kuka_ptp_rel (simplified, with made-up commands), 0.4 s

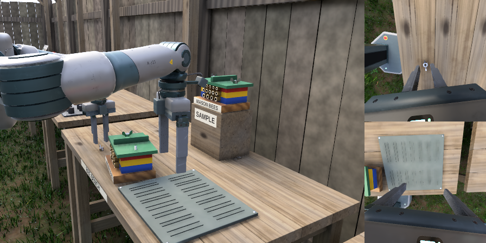R joints 98 71 -91 106 94 -95 35, 537 -469 178, 0 0 -100, 0 -100 0, 128. L joints 79 36 -93 134 -104 89 25, 417 126 40, 0 0 -100, 95 30 0, 36. Torso joints 700. Base. Camera 289 -1192 495, 34 90 -28, 94 -35 2

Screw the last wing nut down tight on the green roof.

L: PTP_REL {A1 -2.80, A2 -0.11, A3 -1.67, A4 -1.29, A5 -3.88, A6 -1.14, A7 -0.71}
